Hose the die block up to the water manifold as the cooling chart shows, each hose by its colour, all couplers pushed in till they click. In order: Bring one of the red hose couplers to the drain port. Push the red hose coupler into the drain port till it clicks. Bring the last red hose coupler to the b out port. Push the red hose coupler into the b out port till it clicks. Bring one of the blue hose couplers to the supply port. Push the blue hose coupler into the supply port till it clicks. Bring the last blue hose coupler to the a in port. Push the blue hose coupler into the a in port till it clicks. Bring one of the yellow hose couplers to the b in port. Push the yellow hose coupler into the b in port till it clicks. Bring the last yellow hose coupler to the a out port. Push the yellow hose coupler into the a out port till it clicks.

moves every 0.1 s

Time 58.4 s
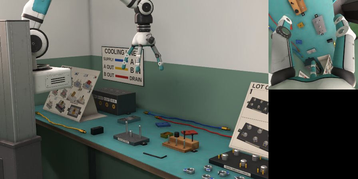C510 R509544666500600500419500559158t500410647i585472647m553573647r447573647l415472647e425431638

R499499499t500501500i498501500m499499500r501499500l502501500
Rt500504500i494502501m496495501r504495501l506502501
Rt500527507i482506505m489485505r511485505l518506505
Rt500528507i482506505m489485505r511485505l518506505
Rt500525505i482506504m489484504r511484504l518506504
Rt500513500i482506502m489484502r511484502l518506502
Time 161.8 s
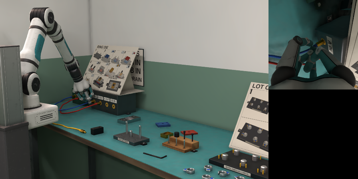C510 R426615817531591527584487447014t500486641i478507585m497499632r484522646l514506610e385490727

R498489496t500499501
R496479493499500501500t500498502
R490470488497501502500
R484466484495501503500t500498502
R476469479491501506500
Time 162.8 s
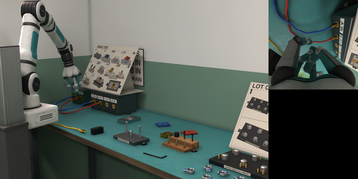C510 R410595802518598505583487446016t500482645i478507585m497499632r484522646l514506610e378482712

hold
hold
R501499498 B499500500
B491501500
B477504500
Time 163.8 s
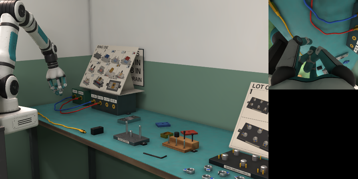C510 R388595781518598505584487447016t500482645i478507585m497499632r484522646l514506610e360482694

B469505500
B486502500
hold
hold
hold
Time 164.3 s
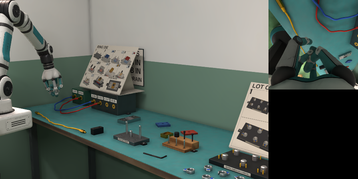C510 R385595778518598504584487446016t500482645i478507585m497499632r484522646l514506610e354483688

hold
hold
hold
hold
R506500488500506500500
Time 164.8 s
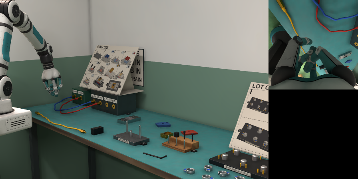C510 R385595777518598504584487447016t500482645i478507585m497499632r484522646l514506610e354482688

R514501477501514500500
R521503464501522500500
R526504456501527500500
R530504451501530499500
R531504449501532499500
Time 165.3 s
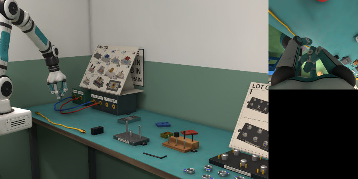C510 R398597756519598498550489414016t500482645i478507585m497499632r484522646l514506610e355480679

R531505448500532499500
R531505448500532499500
R532505448500532498500
R532505448500532498500
R531507448500532499500
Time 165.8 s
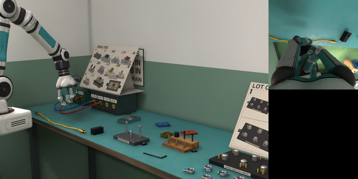C510 R415601728516598489493490401016t500482645i478507585m497499632r484522646l514506610e356478671

R531509449499530499500
R529515452499525499500
R526521457499520499500
R521522467499514499500
R515518477499508499500
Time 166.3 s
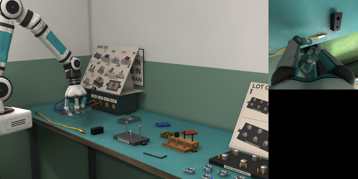C510 R429610707511598483456489411016t500482645i478507585m497499632r484522646l514506610e363479671

R507510488499504499500
R502503495
hold
hold
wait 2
R500500500
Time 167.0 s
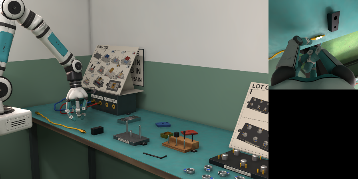C510 R430612705511598482454489412016t500482645i478507585m497499632r484522646l514506610e365480672

hold
R500500500
hold
hold
R504506494501499500500
R507514488501498500500
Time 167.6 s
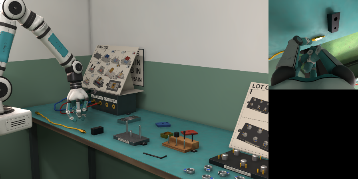C510 R431613704511598482454489412016t500482645i478507585m497499632r484522646l514506610e366480672

R509519485500498499500
R509521485500498499500
R506520489500498500500
R503516494
R501509498
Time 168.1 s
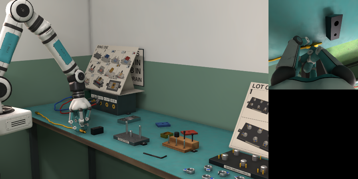C510 R435624699512598483457489410016t500482645i478507585m497499632r484522646l514506610e373483675

hold
hold
hold
Rt500510500r505494501
Rr506491498
Rr507490497
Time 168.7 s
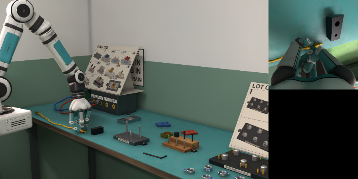C510 R435624699512598483457490410008t500489646i478507585m497499632r487518647l514506610e374483675

Rt500503500r508489495
Rr508489494
Rt500507495r508489494
Rt500509494r508488492
Rr508487491
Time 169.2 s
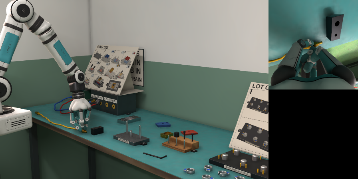C510 R435624699512598483457490410002t500489646i478507585m497499632r493511644l514506610e374483675

Rt500511492
Rt500512492r507487490
hold
hold
R500487499500494500500
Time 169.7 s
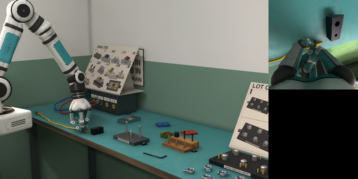C510 R435624699512598483457490410002t500490645i478507585m497499631r493511644l514506610e374483675

R501474500500488499500
R505464506500482499500
R511463515500478499500
R520473526500478499500
R526486535499480498500
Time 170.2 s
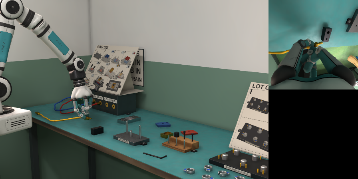C510 R439609705519597488488490401002t500490645i478507585m496499631r493511644l514506610e365480670

R529494541499482498500
R527496543500483497500
R523497544501482497500
R519498545501481497500
R514499547501481497500
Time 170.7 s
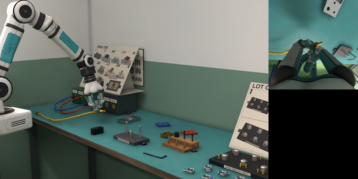C510 R453607729526596495522489403002t500491645i478507585m496499631r493512644l514506610e374484681

R509501548502480497500
R504502549502479497500
R499503548502477496500
R495505549502476496500
R492507548503476497500
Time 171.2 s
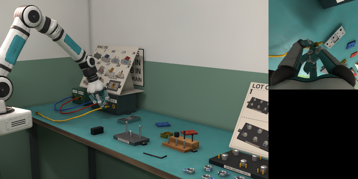C510 R454609756531595508558488419002t500490645i478507585m496499631r493512644l514506610e378489691

R495508546503478498500
R502508542503482498500
R509508532502488499500
R512506521
R508503509
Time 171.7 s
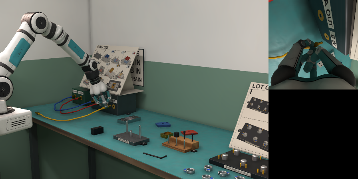C510 R456613777530593520577489437002t500490645i478507585m496499631r493512644l514506610e383497701

R503500502501500499500
hold
hold
R501501501
R503502503
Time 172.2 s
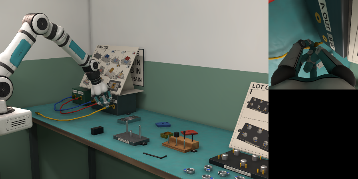C510 R457614778531593520577488437002t500491645i478507585m496499631r493512644l514506610e384497701

R504503504
R504503504
R503501503
R503499502
R503499502
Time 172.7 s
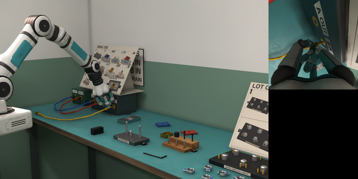C510 R459615781531593520577488437002t500491645i478507585m496499631r493512644l514506610e385499703

R504499501
hold
R501499500
hold
R500499499
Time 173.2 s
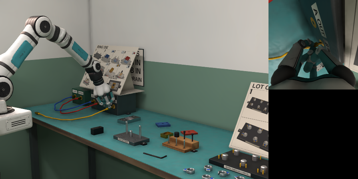C510 R460615781531593520577488437002t500491645i478507585m496499631r493512644l514506610e386500704

hold
hold
hold
R500498498
hold
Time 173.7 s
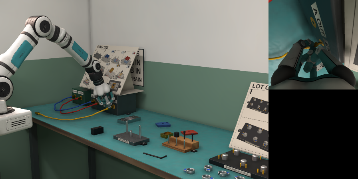C510 R460615781531593520577488437001t500491645i478507585m496499631r493512644l514506610e386500704

hold
R500499499
hold
R501498498501500499500
R502497497503500497500
R503495497504500496500
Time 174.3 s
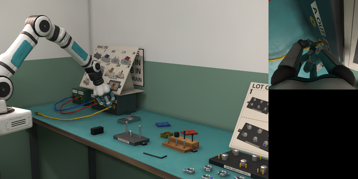C510 R460615781532592522577488437001t500491645i478507585m496499631r493512644l514506610e385499703

R503495497504500496500
R504497498503500497500
R505498500
R505498502t500505497
R506498503t500509494
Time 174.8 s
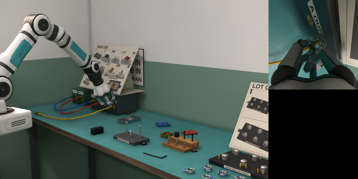C510 R461614781536590525577488437002t500490645i478507585m496499631r492511644l514506610e385498702

R506498503t500509494
hold
hold
Rt500510494
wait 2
R503498499
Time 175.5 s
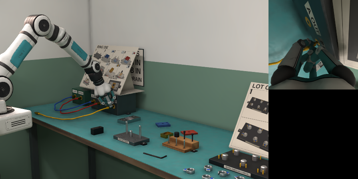C510 R462614782536590525577488437002t500489645i478507585m497499631r491510644l514506610e385499702

R504497499
R505498501
R505499502
R504498501500500499500
Rt500508494
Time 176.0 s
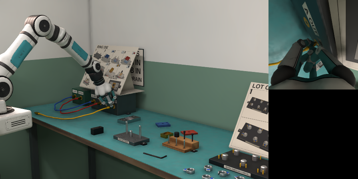C510 R463613782536590525576487437002t500489645i478507585m496499631r492510644l514506610e386499703

Rt500510494
Rt500512493
Rt500492500r496506500
Rt500486502r496507500
Rt500486502
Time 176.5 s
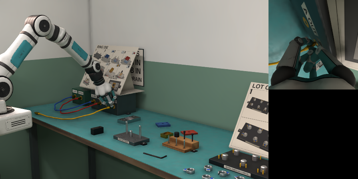C510 R464613782537589526576487437012t500480646i478507585m495498631r489514643l514506610e386499703

Rt500486501m501501500r495508500
Rt500495499r495507501
Rt500500498r497504501
Rt500503499m501500500
hold
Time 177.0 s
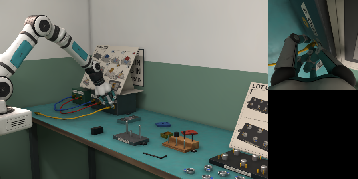C510 R464613782537589526576487436022t500474645i478507585m494499631r485521644l514506610e386499703

Rt500501501
Rt500500501
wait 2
R497501497499496502500
R493503493498493503500
R490504491498492503500r500500501
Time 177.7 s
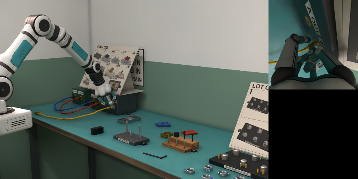C510 R462614781534590526579487440021t500475646i478507585m496499632r485521644l514506610e386499702

R490504492498492503500t500501500
R493502495t500502500r501499502
Rt500503499
R499499499500499500500
hold
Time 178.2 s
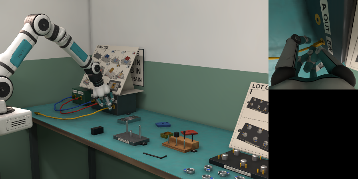C510 R459615779530592527584488447019t500477646i478507585m496499632r485520646l514506610e385498701

R500499499500500500500
hold
hold
Rt500505500r503497500
Rt500513500r505493500
Rt500522490r510487492
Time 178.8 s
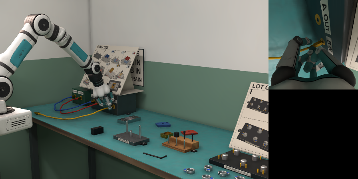C510 R459615779530592527584488447013t500482645i478507585m496499632r487518647l514506610e385498701

Rt500528477r510487492
Rt500526476r509487491
Rt500524480r508487490
hold
Rr508485490
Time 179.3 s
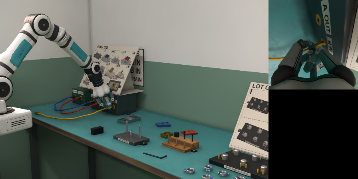C510 R459615779530592527584488447003t500495641i478507585m493502631r492514644l514506610e385498701

Rt500521481r508484489
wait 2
R501498500
R501497502
R502497503
R504497504
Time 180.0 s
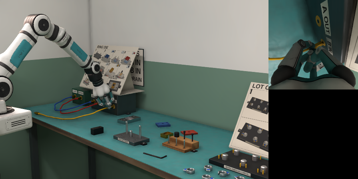C510 R459615780530592526584488447002t500496641i478507585m493502631r492514644l514506610e385498701

R505498503
hold
hold
R506497501
R507497502
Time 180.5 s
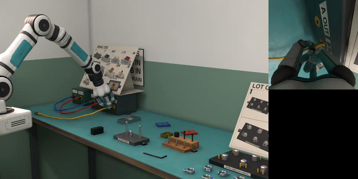C510 R459615780529592526584488447003t500495641i478507585m493502631r490513644l514506610e386499702

R508497503
R509497504
R510497504
R510497505
hold
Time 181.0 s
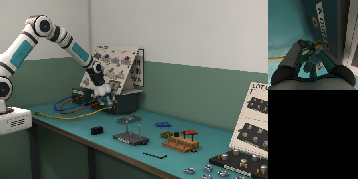C510 R461615781529592526584488447003t500495641i478507585m493501631r490513644l514506610e387500702

R507497503
hold
hold
R504498500
R500498497
R498498495
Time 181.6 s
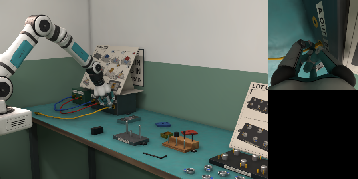C510 R460615781530592527584488447003t500495641i478507585m493502631r490513644l514506610e386499702

R496498494
hold
hold
hold
Rt500507492r499499498
Rt500487503r494505499
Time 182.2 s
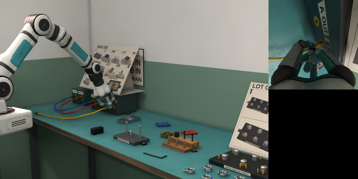C510 R460615780530591527584488447003t500496640i478507585m492502631r493515644l514506610e385498701

Rr492504499
Rt500487503r492505500
Rt500496499r494506503
Rt500502497r498504503
Rt500504497r500502503
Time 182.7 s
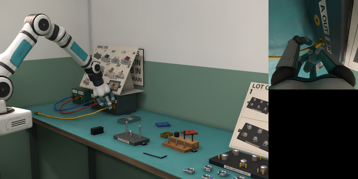C510 R460615780530592527584488447016t500483641i478507585m496499632r484522645l514506610e385498701

Rt500504498
hold
hold
hold
R497486496
R491474493500497500500t500500501
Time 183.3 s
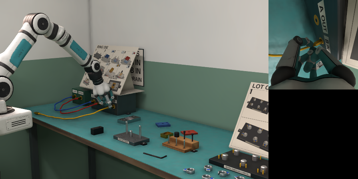C510 R459611779530591527584488447013t500487640i478507585m496500632r485522646l514506610e384497700

R475469494500488500500t500499501
R459473496499479500500t500499501
R447482500499470500500t500499501
R441493503499465500500t500499502
R439499505499462500500t500499502
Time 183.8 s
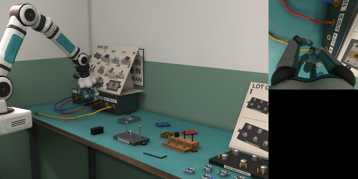C510 R437602779518592536598487486014t500485642i478507585m496499632r485522646l514506610e373487690

R438500505499461500500t500498502
R437500505499461500500t500498502
R438499506499462500500t500498502
R438499506499462500500
R437499506500461500500
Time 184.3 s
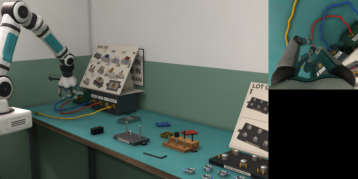C510 R399602782490593537580485559016t500482645i478507585m496499632r485522646l514506610e365484688

R437500506500461500500
R438503506500463500500
R442511505500468500500
R447519504500473500500
R458522503500481500500
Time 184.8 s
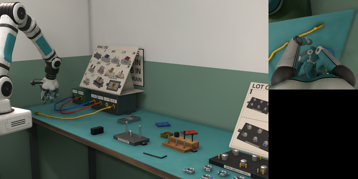C510 R368608785473593525533485593016t500482645i478507585m496499632r485522646l514506610e360485693

R471518502500488500500
R486510500
R496503499501499501500
hold
hold
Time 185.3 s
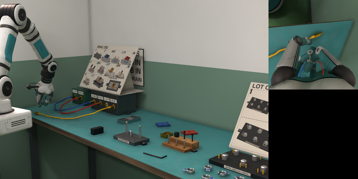C510 R362612785471593524527484595016t500482645i478507585m496499632r485522646l514506610e359487697

R493506503500502500500
R486513506500504500500
R482518508500504500500
R483519508500505500500
R488519505
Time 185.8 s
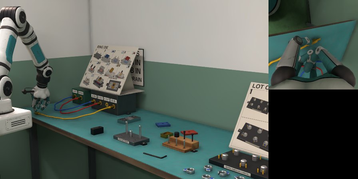C510 R355620789473593525533485593016t500482645i478507585m496499632r485522646l514506610e357489702

R494516502
R499509500501501501500
hold
R500499498
hold
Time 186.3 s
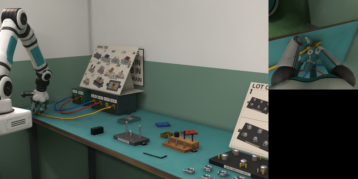C510 R354624790472593526535485593016t500482645i478507585m496499632r485522646l514506610e357491705

Rt500509500r504493501
Rt500510500r506491498
Rt500508500r507490497
Rt500503500r508489494
Rt500502499r508489493
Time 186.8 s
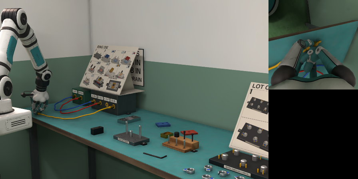C510 R354624790472592526534485593003t500490646i478507585m496500632r492512644l514506610e357491705

Rt500507494r508488492
Rt500508494r508488492
Rt500509493r507488491
Rt500511492
hold
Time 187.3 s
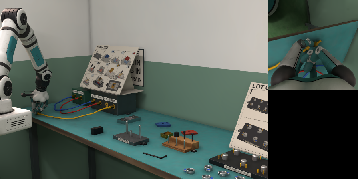C510 R354624790472593526534485593002t500490644i478507585m496499631r493511644l514506610e357491705

Rt500512492
hold
hold
R500486499500506500500
R501472498500513500500
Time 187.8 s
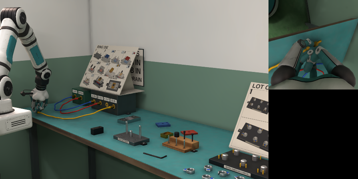C510 R354620790474593527540485590002t500491644i478507585m495499631r493512644l514506610e357490704

R506464495500520500500
R512465492500526500500
R521475489500529500500
R529487486499530500500
R533494485499530501500
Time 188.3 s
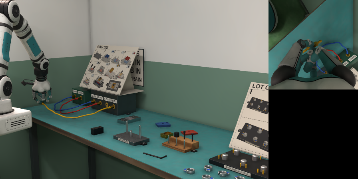C510 R365608785490593536578485560002t500491644i478507585m495500631r493512644l514506610e354483689

R534496484500530501500
R534497484500530500500
R534497484499530500500
R534497484499530500500
R535498484500530500500
